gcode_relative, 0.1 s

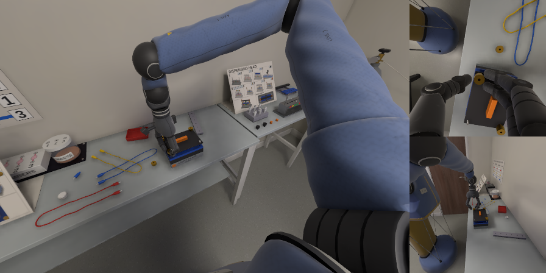R 603 -74 123, 0 0 -100, 96 26 0, 24, tips 0 -24 177, 15 22 178, -15 23 178. Base. Camera 133 -38 591, 69 -29 -66, -39 -92 0

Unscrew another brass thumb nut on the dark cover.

G91 G1 X0.2 Y-0.4 Z-0.9 A0.0 B0.0 C0.7 S15.2
M100 (thumb) 0.0 1.2 0.0
M100 (index) 0.0 -1.0 -0.5
